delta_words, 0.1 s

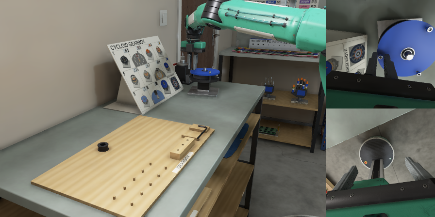R 500 25 1221, -1 100 -1, 62 1 78, 110. L 142 275 1390, -1 100 0, 87 1 -50, 16. Base. Camera 403, 0 33 94, 100 0 0

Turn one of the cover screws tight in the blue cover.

R right 0 L right 0 ccw 17 B500500500
